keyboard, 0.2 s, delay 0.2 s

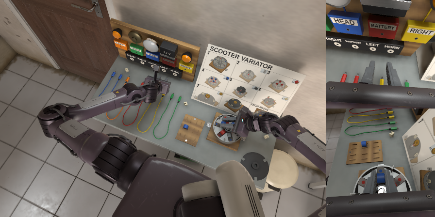R 263 1003 380, -65 71 28, 40 0 92, 17. L -14 976 595, 26 66 71, 94 0 -35, 25. Base. Camera 1093, -1 91 41, 100 1 0

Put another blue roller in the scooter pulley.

R> a1 f12 x5
